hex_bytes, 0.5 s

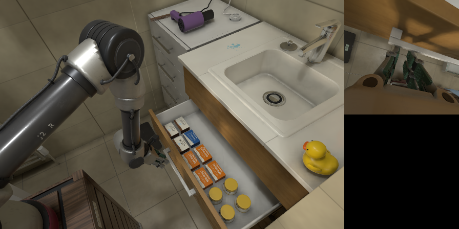R -136 837 421, 41 91 11, 47 -10 -88, 20. Camera 916, -8 77 64, 99 11 0

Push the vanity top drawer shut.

C188039F37E9805801D2B
